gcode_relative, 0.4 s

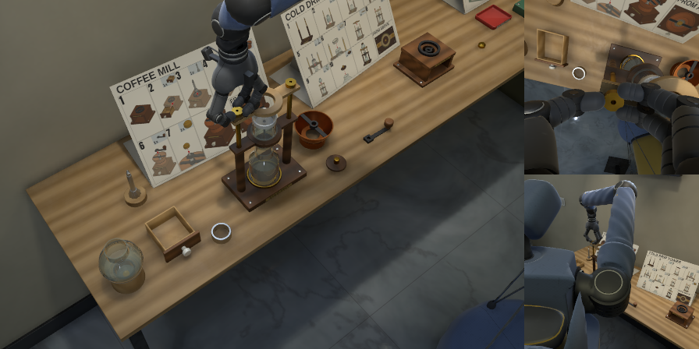R 971 -67 1096, 0 1 -100, -47 -88 -1, 13, tips 0 -19 158, 15 16 159, -15 16 160. Base. Camera 707 772 2059, 14 -58 -81, -97 -24 0

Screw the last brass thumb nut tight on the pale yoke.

G91 G1 X0.9 Y-1.4 Z-0.1 A-0.2 B0.0 C-45.6 S0.0
